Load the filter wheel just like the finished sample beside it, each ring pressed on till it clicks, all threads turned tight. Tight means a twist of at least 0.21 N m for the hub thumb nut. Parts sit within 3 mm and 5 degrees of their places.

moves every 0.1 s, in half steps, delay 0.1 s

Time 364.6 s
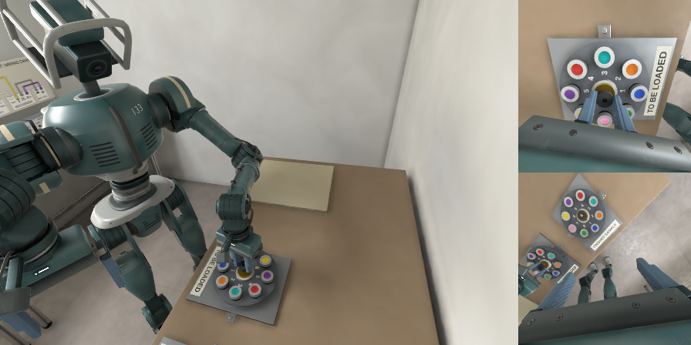C534 R421599307500600501422500438110e348560309 L476657364500600501415499553028e481614437

L500504500
L500506500
L500508500
L500508500501506498500
L500506500501542498500e509486502
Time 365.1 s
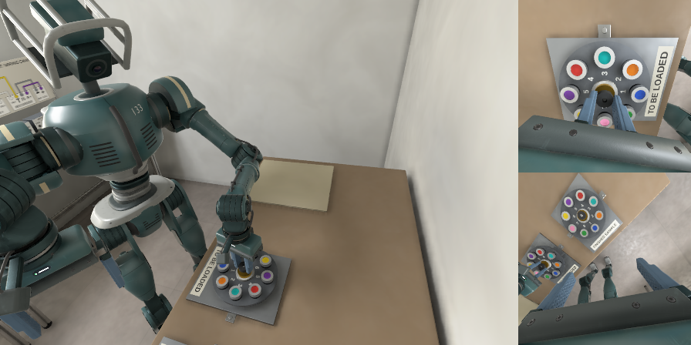C534 R421599307500600501422500438110e348560309 L476658364500600501415499553028e481615437

L500502500498584499500
L500504500500606500500
L500504500500610500500
L501504498500608500500
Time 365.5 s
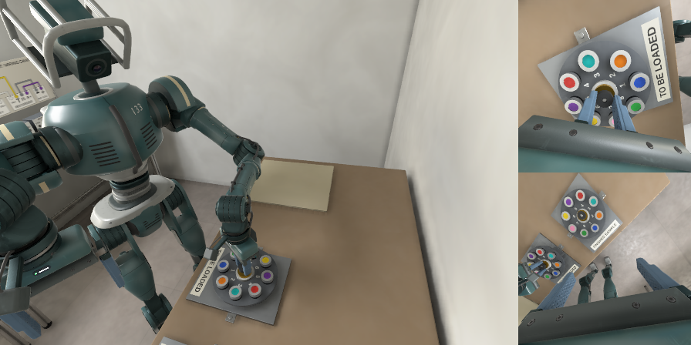C534 R421599307500600500422500438110e348560309 L476658364500600501450499587028e483611437

L501502498500610500500e516476503
L501504498500610500500
L501504498500610500500
L501504498500610500500
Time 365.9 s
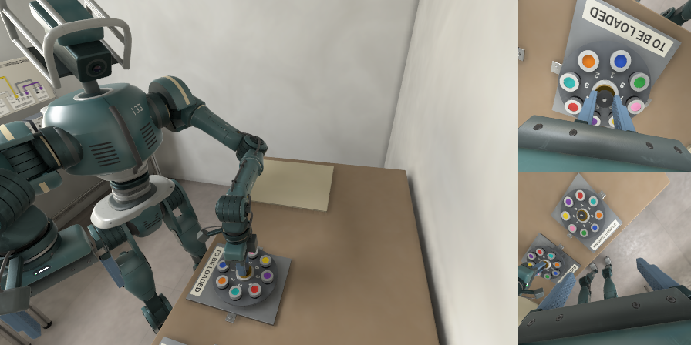C534 R421599308500600500422500438110e348560309 L476658364500600501525499597028e486607438

L501504498500610500500
L500504497500610500500
L500504497500608500500e510478498
L498504499500610500500
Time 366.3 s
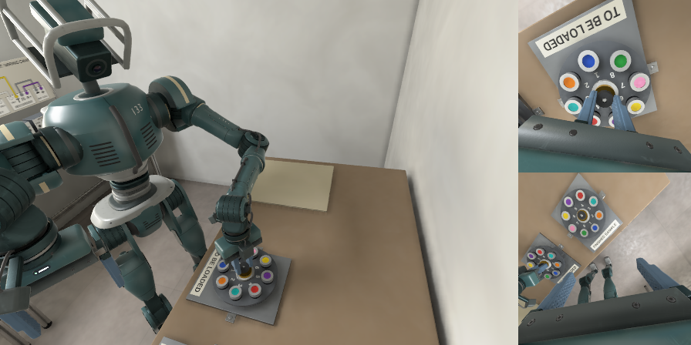C534 R421599308500600500422500438110e348560309 L476658364500600501586500550028e487604438

L498504499500610500500
L498504499500610500500
L498504499500610500500
L498504499500610500500
